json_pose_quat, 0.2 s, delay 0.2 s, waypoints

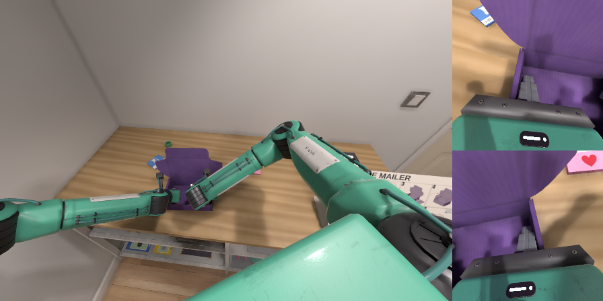R 569 -132 29, 51 -32 -80, -45 -89 8, 0. L 643 27 26, 65 -25 -72, -39 -92 -4, 0. Base. Head -23 45. Camera 127 -30 749, 65 -28 -70, -39 -92 0
{"right": {"position": [0.569, -0.132, 0.029], "rotation": [0.108, 0.925, -0.209, 0.298], "gripper": 0.000}, "left": {"position": [0.643, 0.027, 0.026], "rotation": [0.058, 0.907, -0.192, 0.369], "gripper": 0.000}, "base": [0.000, 0.000, 0.000], "head": [-0.400, 0.781]}

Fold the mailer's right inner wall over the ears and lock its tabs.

{"right": {"position": [0.572, -0.140, 0.025], "rotation": [0.112, 0.908, -0.205, 0.347]}, "left": {"position": [0.647, 0.029, 0.010], "rotation": [0.075, 0.899, -0.182, 0.391]}, "base": [0.000, 0.000, 0.001], "head": [-0.398, 0.781]}
